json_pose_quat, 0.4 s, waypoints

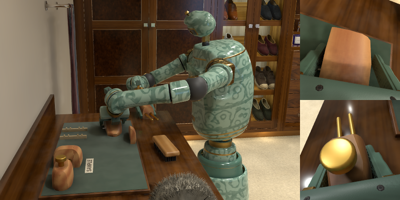R 428 196 17, -21 83 -51, 97 24 -1, 55. L 591 319 32, 9 -76 -64, -99 -13 1, 82. Base. Camera 599 1671 499, -12 -96 -27, -99 12 1
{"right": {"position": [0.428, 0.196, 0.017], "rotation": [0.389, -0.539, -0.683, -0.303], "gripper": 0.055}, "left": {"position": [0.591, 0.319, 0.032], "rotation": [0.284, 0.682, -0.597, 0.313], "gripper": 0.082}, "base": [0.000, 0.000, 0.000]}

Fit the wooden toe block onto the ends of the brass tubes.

{"right": {"position": [0.428, 0.196, 0.016], "rotation": [0.391, -0.538, -0.682, -0.305], "gripper": 0.045}, "left": {"position": [0.591, 0.319, 0.033], "gripper": 0.027}}
